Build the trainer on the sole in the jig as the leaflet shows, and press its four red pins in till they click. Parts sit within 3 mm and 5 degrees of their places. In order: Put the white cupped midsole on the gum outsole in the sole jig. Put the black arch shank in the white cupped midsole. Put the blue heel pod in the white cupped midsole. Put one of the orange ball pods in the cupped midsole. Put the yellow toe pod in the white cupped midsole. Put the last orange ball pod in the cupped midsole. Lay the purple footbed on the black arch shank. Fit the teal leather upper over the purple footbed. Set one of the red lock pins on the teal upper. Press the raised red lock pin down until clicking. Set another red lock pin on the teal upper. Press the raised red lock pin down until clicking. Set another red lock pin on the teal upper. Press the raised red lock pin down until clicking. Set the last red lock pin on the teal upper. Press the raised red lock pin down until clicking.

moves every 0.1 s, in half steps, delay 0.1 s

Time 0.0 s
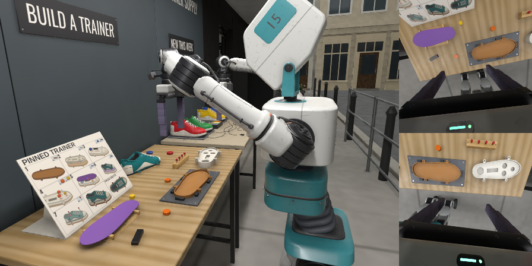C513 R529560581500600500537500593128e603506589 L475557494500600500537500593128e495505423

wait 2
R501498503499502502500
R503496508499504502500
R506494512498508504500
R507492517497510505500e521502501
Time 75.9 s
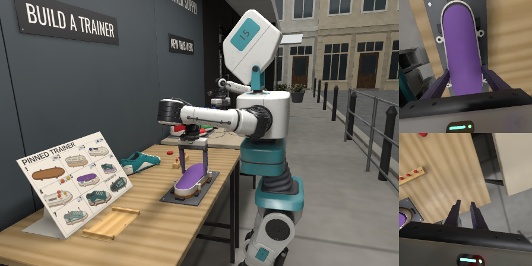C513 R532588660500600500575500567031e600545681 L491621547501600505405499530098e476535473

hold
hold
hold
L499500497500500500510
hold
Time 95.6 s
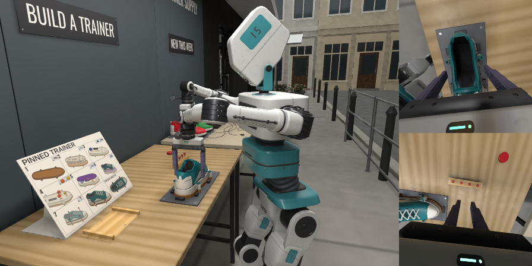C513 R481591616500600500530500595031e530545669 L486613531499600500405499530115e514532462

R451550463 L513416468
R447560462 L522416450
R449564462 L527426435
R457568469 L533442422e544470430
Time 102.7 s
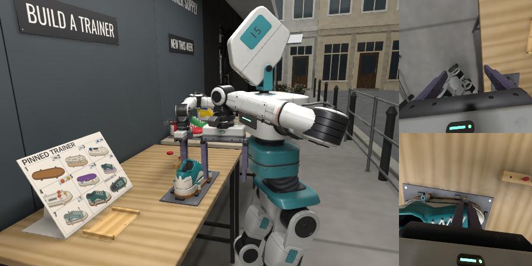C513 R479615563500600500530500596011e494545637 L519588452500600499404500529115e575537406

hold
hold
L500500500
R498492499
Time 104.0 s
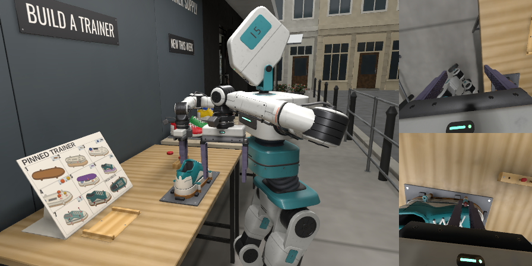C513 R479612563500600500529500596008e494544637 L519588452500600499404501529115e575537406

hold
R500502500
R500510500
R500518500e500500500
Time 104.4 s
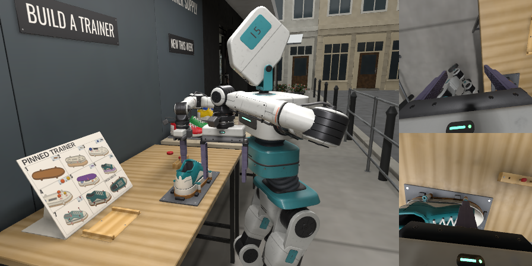C513 R479613563500600500529500596000e494544637 L519588452500600499404501529115e575537406

R500526500
R502532501
R501538503
R501538503
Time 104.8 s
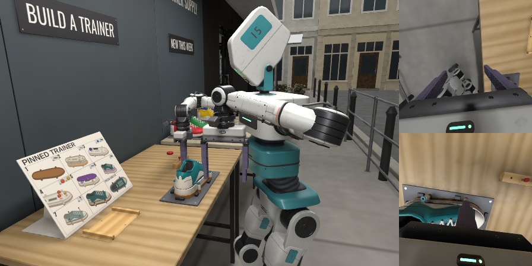C513 R479616563500600500529500596000e494545637 L519588452500600499404500529115e575537406

R502536501
R500534500
R500536500
hold
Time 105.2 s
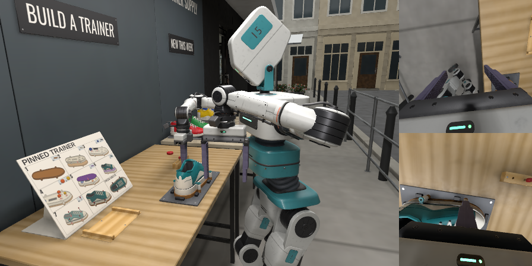C513 R479617563499600500529500596000e494545637 L520588452500600499404500529115e575537406

hold
hold
R502518501
R501496503
R498464508
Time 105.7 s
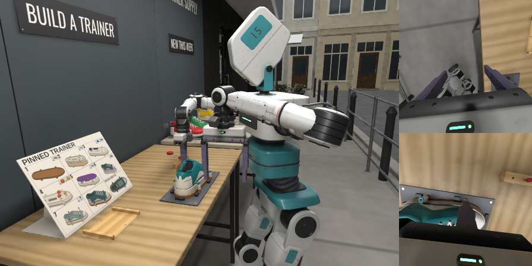C513 R479617563500600500529500596000e494545636 L519589452500600499404501529115e575537405

R496436518497500501529
R490448548
R484476579
R481494591e548502563
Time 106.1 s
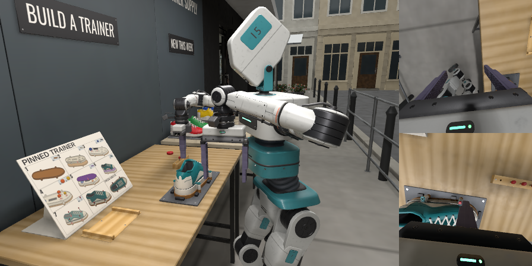C513 R476607574500600499529501596000e500543646 L519588452500600500404500529115e575537406

R481502591e551500560
R481504591e550508553
R480506592e550516548
R480512592e549510541
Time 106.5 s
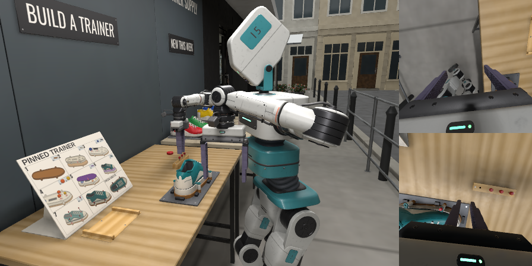C513 R472608594500600499529501596029e512544659 L519588452500600500404500529115e575536405

R480516588
R482522580502502501500
R486528571
R491532542
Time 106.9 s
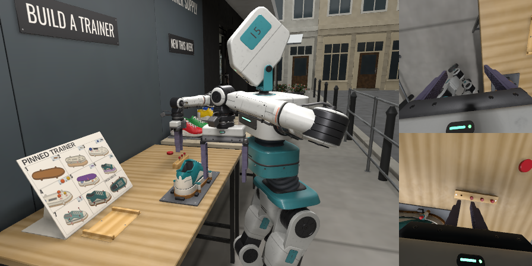C513 R468612612500600499530501595029e522547666 L519588452500600499404501529115e575537406

R498532514
R499518502
hold
hold
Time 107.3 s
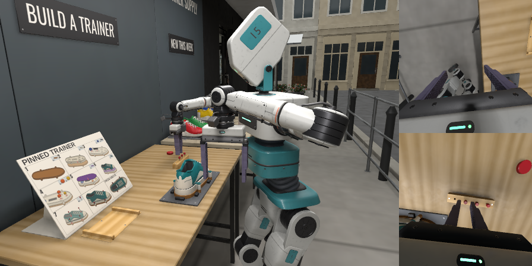C513 R468617614500600499530501595029e523548666 L519588452500600499404501529115e575537406

R501514498
R501530498503498499500
R500532500
R500526500
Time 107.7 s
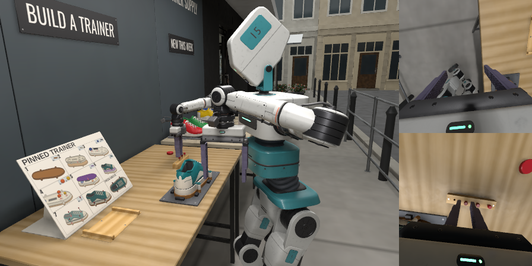C513 R468622614500600501529499596029e522549666 L519588452500600499404501529115e575537406

R500516500
hold
R500500500
R500500500499500502471
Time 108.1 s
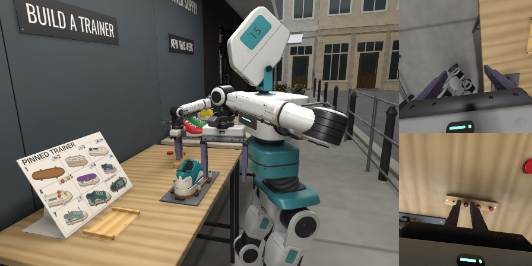C513 R468624614500600501529499596029e522550666 L519588452500600499404501529115e575537406

hold
hold
hold
hold
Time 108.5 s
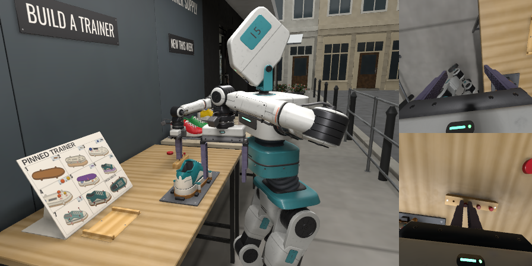C513 R468624614500600501529500596012e522550666 L519588452500600499404501529115e575537406

hold
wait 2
R500484500
R500466500
R500456500
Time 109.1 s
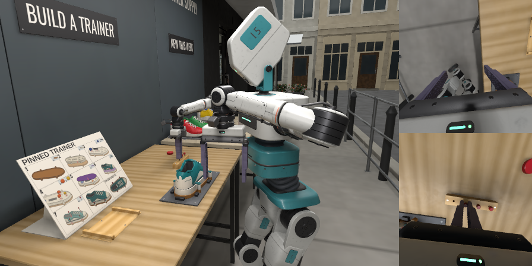C513 R468622614499600500529500596011e522549666 L519588452500600499404501529115e575537406

R504452495
R517446475
R532444451
R545452433
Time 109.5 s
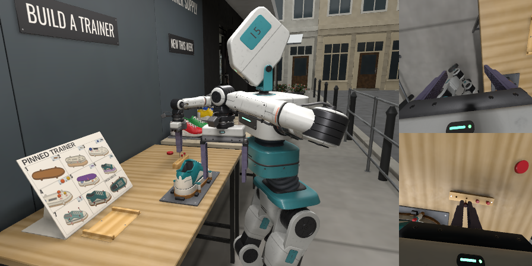C513 R471610610499600500529500596011e521547665 L519588452500600499404501529115e575537406

R553462421499500497500e470480479
R557468419e465472472
R558470417
R558474415
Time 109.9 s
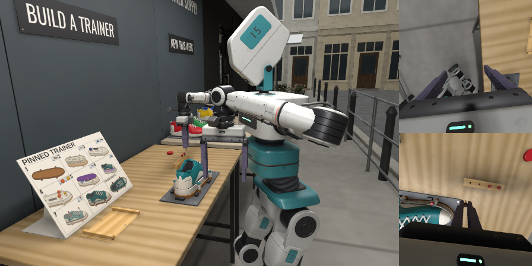C513 R482601593500600501529499596011e513541659 L519588452500600499404501529115e575537406

R558476415
R557476414
R557480414
R559486413e453464427
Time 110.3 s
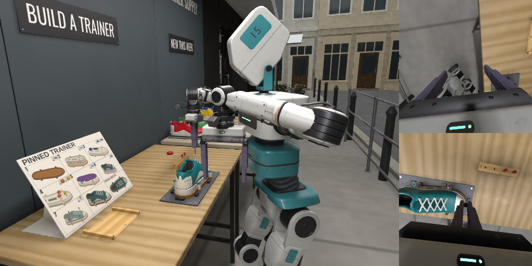C513 R495595574500600501529499596011e502536646 L519588452500600499404501529115e575537406

R558496415
R552516423
R544536435
R525544461
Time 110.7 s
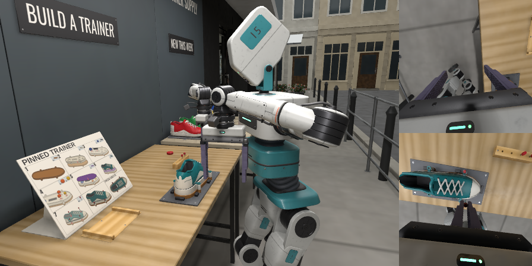C513 R508597556500600501529499596011e492531627 L519588452500600499404501529115e575537406

R509538486
R501522498
R499508502497502501500
hold
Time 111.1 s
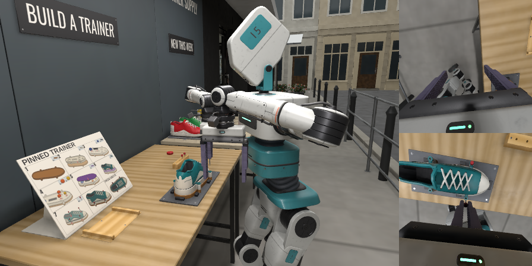C513 R510604553500600500530500596011e491534626 L519588452500600499404501529115e575537406

R500500500500500500500
R498502499
R498514499
R500526500
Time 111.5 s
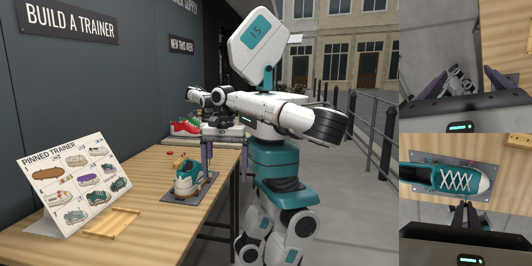C513 R510604553500600499530500595011e491535626 L519588452500600499404501529115e575537406

R502528501502498501500
R502524501
R500518500
R500516500e499502502
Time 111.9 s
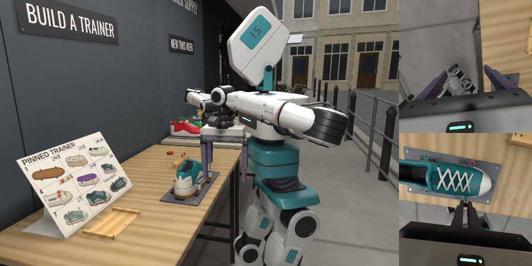C513 R510609553500600500529500596011e490537625 L519588452500600499404501529115e575537406

hold
R500502500
hold
hold
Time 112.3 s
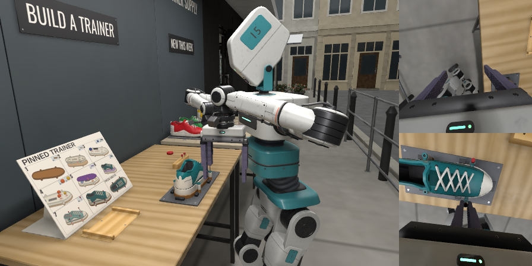C513 R510612553500600500529500596011e490537625 L519588452500600499404501529115e575537406

R500510500
R500518500
R500520500
R500516500500500500510
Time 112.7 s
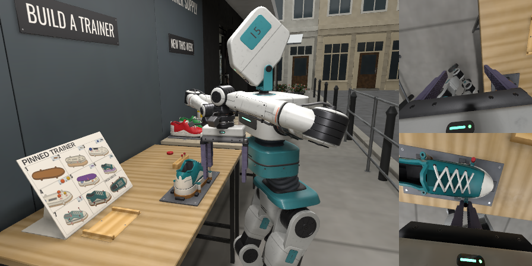C513 R510614553500600501529499596011e489539624 L519588452500600499404501529115e575537406

R499512497498500499509
hold
hold
hold
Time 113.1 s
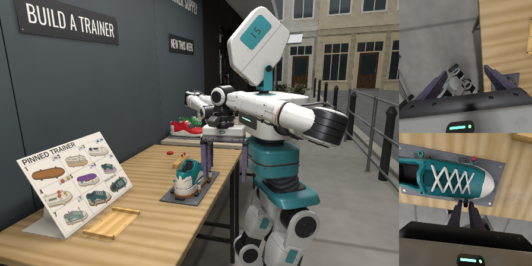C513 R510616553500600500529499596020e489540624 L519588452500600499404501529115e575537406

hold
R500498500
R502490501
R503484499
R503484499
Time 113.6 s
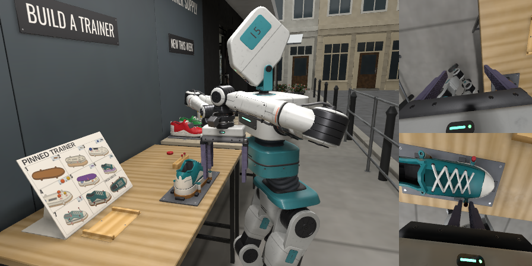C513 R510614553500600500529500596020e489539625 L519588452500600499404501529115e575537406

R503486499
hold
R500498500
R500498500500500500480
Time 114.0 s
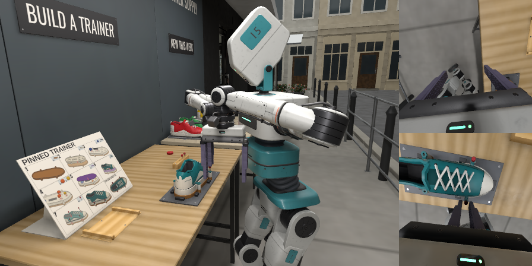C513 R511612553500600500529500596020e490538625 L519588452500600499404501529115e575537406

hold
hold
hold
hold
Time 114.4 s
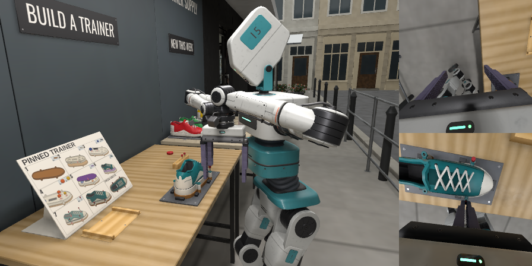C513 R511612553500600500529500596000e490538625 L519588452500600499404501529115e575537406

hold
R500502500
R500510500
R500518500
R502522501
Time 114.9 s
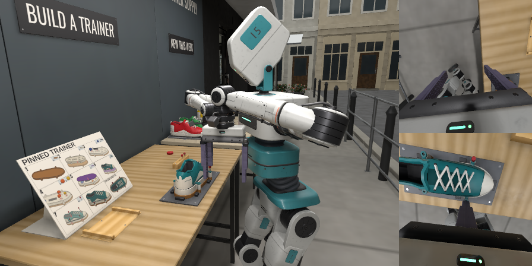C513 R511613552500600500529500596000e489539625 L519588452500600499404500529115e575537406

R502530501
R500536500
R500534500
R500532500
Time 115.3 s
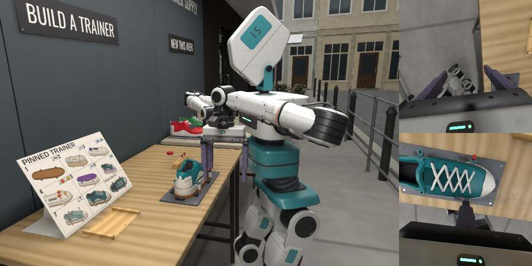C513 R511617553500600500529500596000e489541624 L519588452500600499404500529115e575537406

R500532500
R500534500
hold
hold
hold
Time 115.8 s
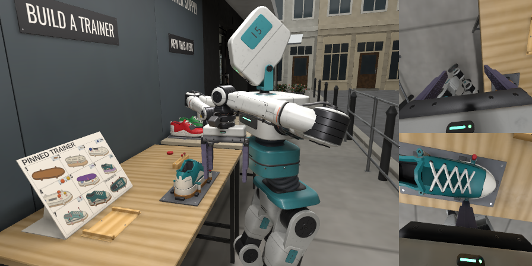C513 R511617553499600500529500596000e489541624 L520588452500600499404500529115e575537406

R500512500
R499488502e504486506
R496452509
R489424523
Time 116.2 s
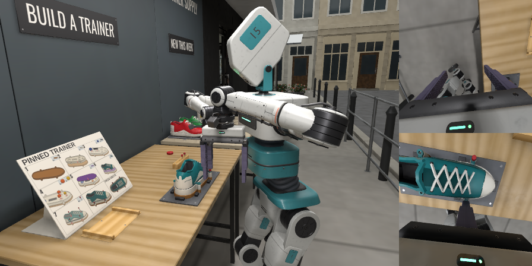C513 R510613553500600500529500596000e490538625 L519589452501600499404501529115e575537405

R471438551
R455466576500500500529
R451484589
R450494591500500500500
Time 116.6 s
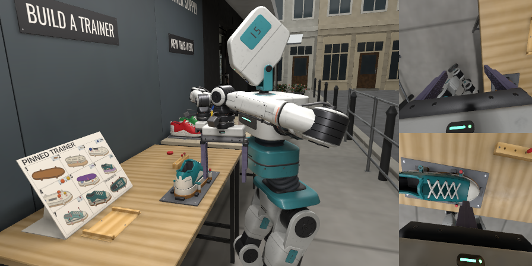C513 R503603566500600499529500596000e497536638 L519588452500600500404500529115e575537405

R450500591e566518580
R450502591e567514570
R448504590
R449506589
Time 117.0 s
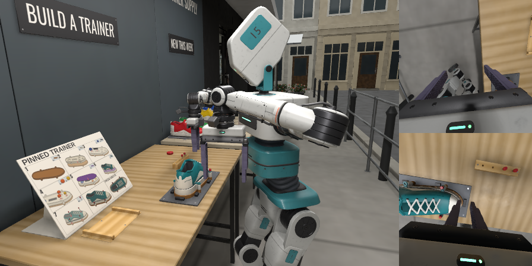C513 R490603589500600499529501596029e515542660 L519588452500600500404500529115e575537406

R451508589
R451512589502502501500
R449516589
R449520589
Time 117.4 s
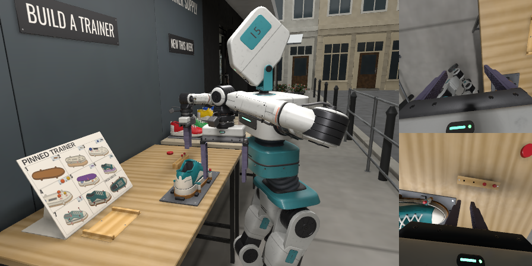C513 R479606609501600499530501595029e526546668 L519588452500600500404500529115e575537406

R455530580
R461540568
R477542540
R491538514
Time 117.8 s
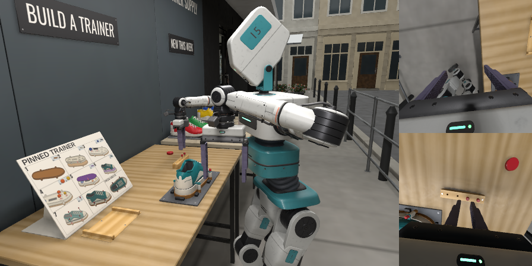C513 R471614623501600499530501595029e530549670 L519588452500600499404500529115e575537406

R496522503
hold
hold
R503514499
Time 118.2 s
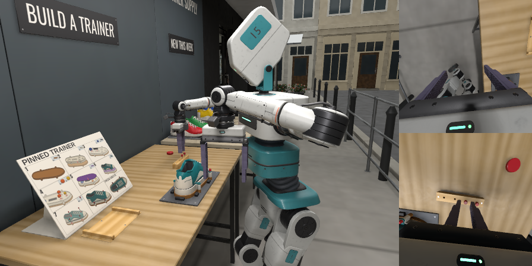C513 R471617624500600499530500595029e530549670 L519588452500600499404501529115e575537406

R503528499502498501500
R503532499
R501526498
R500516500
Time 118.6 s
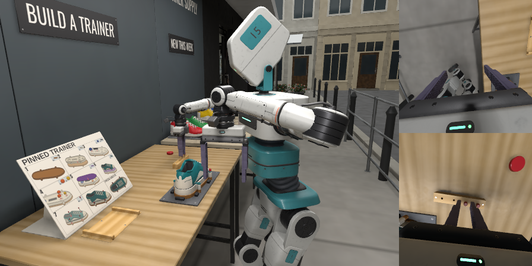C513 R471623624500600500529500596029e530550670 L519588452500600499404501529115e575537406

hold
hold
R500498500500500500471
hold
hold
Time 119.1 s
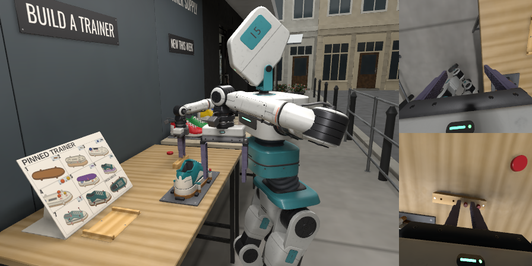C513 R471623624500600500529500596027e530550670 L519588452500600499404501529115e575537406

hold
hold
hold
R500486500
R500470500
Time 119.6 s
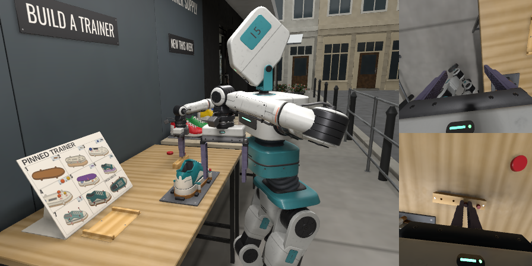C513 R471623624500600500529500596011e530550670 L519588452500600499404501529115e575537406

R500460500
R500456496
R500452473e485484490
R498452448e465478481
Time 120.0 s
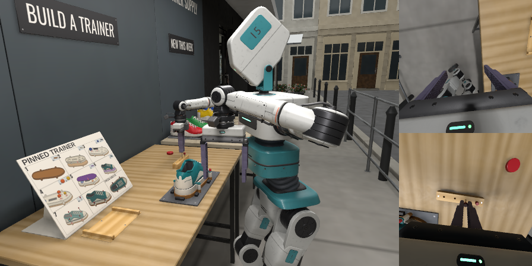C513 R471614623500600500529500596011e529548669 L519588452500600499404501529115e575537406

R499462424
R499474409
R498480402
R499482400
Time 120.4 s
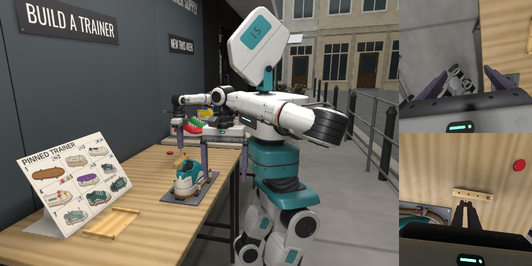C513 R471606605500600501529499596011e516544661 L519588452500600499404501529115e575537406

R499484400
R499486400
R498488402e443478433
R498488402497502501500e449480431
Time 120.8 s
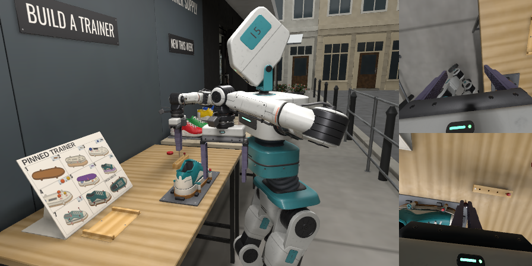C513 R471603583500600501529499596011e502540647 L519588452500600499404501529115e575537406

R499488400e453482427
R501490401
R499490400
R499492400
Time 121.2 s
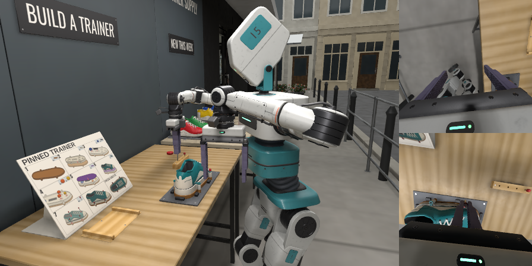C513 R471600560500600501530499595011e492536629 L519588452500600499404501529115e575537406

R499494400
R498496402
R498500406
R499508415e491494421
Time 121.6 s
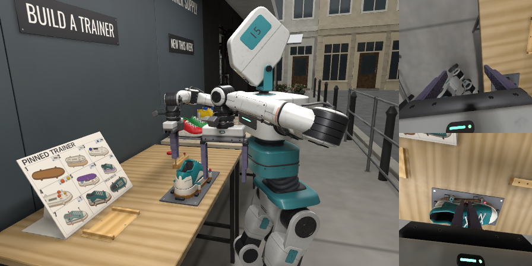C513 R470599538500600501530499595011e486535608 L519588452500600499404501529115e575537406

R499520446
R500526478
R498518495
R499506502498500499500
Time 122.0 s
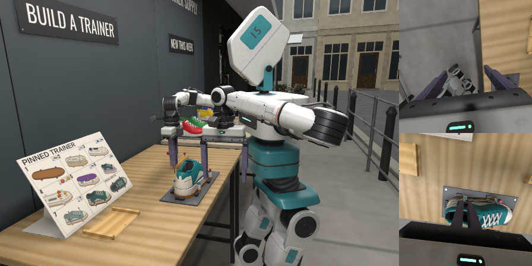C513 R470603528500600500530500595011e486536601 L519588452500600499404501529115e575537406

hold
hold
R503516499
R503530499502498501500
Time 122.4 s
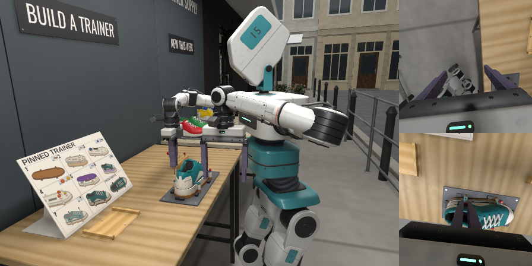C513 R470604528500600499530501595011e486537602 L519588452500600499404501529115e575537406

R503530499
R503524499
R502520501
R499516502
